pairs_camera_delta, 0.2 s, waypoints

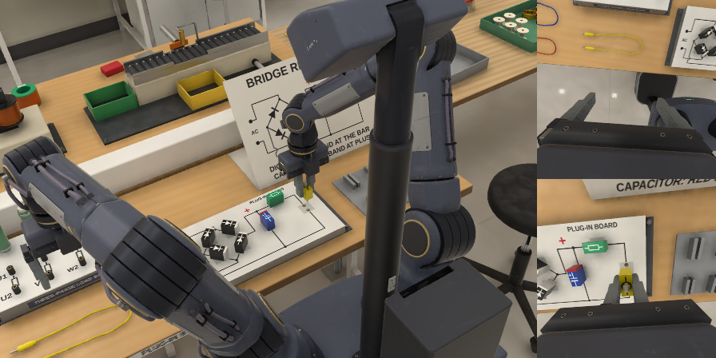R 89 25 1390, 8 76 65, 87 -37 33, 19. L -322 149 979, 8 76 65, 87 -37 33, 110. Base. Camera 1015, -8 -75 -65

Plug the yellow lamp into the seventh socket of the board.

R: position x=+1 y=+1 z=+1 rotation rx=+0.1 ry=-0.1 rz=+0.0 grip=-19 | L: position x=+0 y=+0 z=+0 | base forward=+0 left=+0 turn_left=+0.0
